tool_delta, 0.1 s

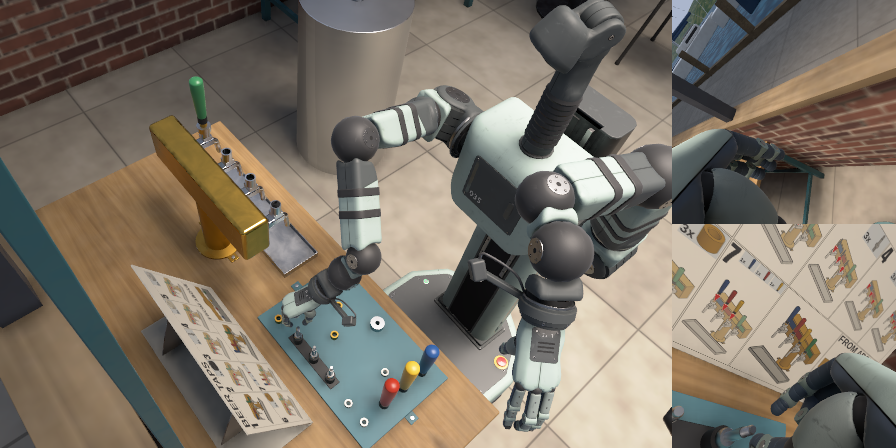R -10 1138 535, 0 100 0, -98 0 -18, 11, tips 13 23 104, 13 55 105, 5 37 63, -8 34 56. L 274 695 247, -1 100 0, 8 0 100, 81, tips 13 10 103, 18 -89 104, 3 -89 105, -11 -90 102. Base. Camera 1237, 5 81 58, 100 -7 0

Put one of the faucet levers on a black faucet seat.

R499500500500500500499t500501499i500500500m500500499r500500500 L500500500 B500500500
